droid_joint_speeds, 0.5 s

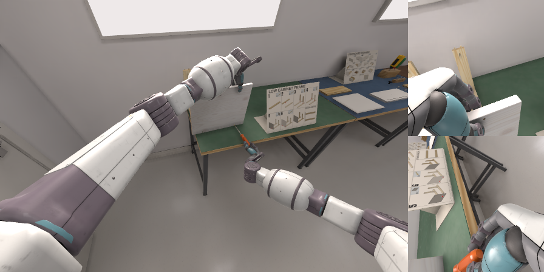R joints 41 42 -68 89 152 55 39, 762 -257 813, 95 32 -3, 24 -77 -59, 11, tips 21 41 153, 34 75 154, 9 69 154. L joints 85 -2 -64 49 33 -67 75, 953 -175 1103, 12 -33 -94, -94 -33 0, 12, tips 22 -46 151, 33 -78 154, 9 -78 154. Torso joints 555. Base. Head 2 46. Camera 126 3 1536, 70 3 -72, 4 -100 0

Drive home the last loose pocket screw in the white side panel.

[0.01, -0.05, -0.12, -0.12, -0.35, 0.20, -0.14, 1.00, -0.012, -0.054, 0.019, 0.008, 0.037, 0.014, 0.001, 0.019, 0.007, 0.00, 0.00, 0.01, 0.01, 0.00, -0.01, 0.00, 1.00, 0.000, 0.000, 0.000, 0.000, 0.000, 0.000, 0.000, 0.000, 0.000, 0.001, 0.000, 0.000, 0.000, 0.00, 0.00]
